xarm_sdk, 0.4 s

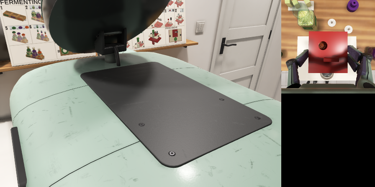R 632 -159 163, 38 0 -93, 0 -100 0, 105. Base. Camera -259 182 632, 76 -47 -44, -51 -86 3
arm.set_servo_cartesian([631.5, -158.9, 162.7, 179.8, -22.3, 0.1])
arm.set_gripper_position(745)
base.move(0.0, 0.0, 0.0)

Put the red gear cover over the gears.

arm.set_servo_cartesian([632.0, -152.6, 157.0, 180.0, -22.0, 0.1])
arm.set_gripper_position(679)
base.move(0.0, -0.2, 0.0)
